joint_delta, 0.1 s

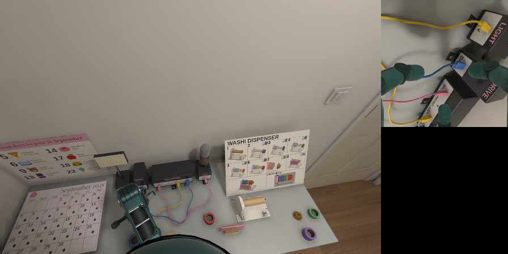R joints -25 5 96 5 -105 27, 448 144 99, 56 2 -83, 83 -5 56, 66, tips 0 -38 150, 37 22 150, -37 21 150. Torso joints 818. Base. Camera 108 -15 913, 67 -12 -74, -18 -98 0

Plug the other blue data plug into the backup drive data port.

R448441592480486593503t500496501i500500501m500500501 B500500500
